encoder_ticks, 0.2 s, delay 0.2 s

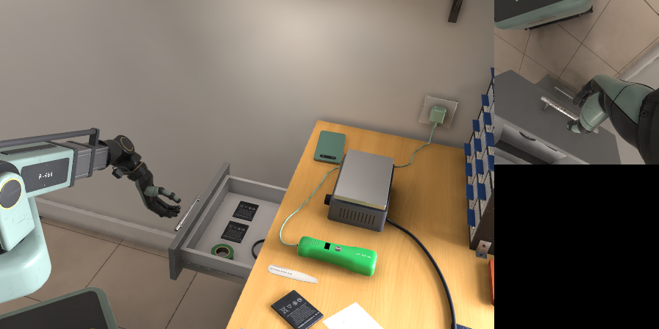R joints -43 66 63 56 -46 -71 -75, 514 182 42, 70 -70 -17, -12 12 -98, 36, tips 15 21 124, 21 72 125, 4 72 125, -12 72 121. Torso joints 381. Camera 149 -920 1017, 39 72 -58, 89 -45 5
1563,2794,63,56,1524,1242,1200,36,15,21,124,21,72,125,4,72,125,-12,72,121,381

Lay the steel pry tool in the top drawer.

1563,2800,62,55,1525,1238,1195,36,15,21,124,21,72,125,4,72,125,-12,72,121,406
